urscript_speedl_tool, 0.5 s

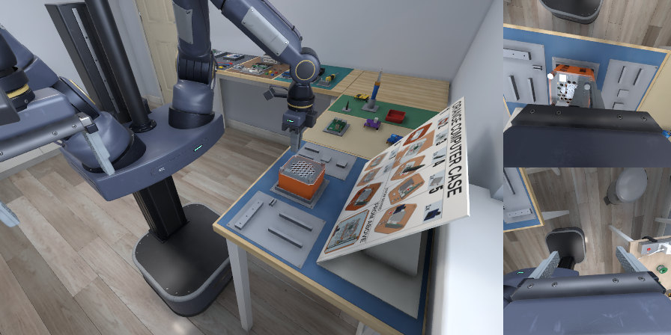R -269 211 229, 0 100 0, -62 0 -78, 110. L 116 376 564, 0 100 0, 53 1 85, 11. Base. Camera 484, -2 62 78, 100 4 0

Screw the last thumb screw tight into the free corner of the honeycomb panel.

speedl(in_tool([0.000, 0.000, 0.000, 0.00, 0.00, 0.00]), a=5) # right
rq_move(0) # right
speedl(in_tool([-0.002, 0.013, 0.018, 0.00, 0.00, -0.16]), a=5) # left
rq_move(239) # left
set_base([0.000, 0.000, 0.000])
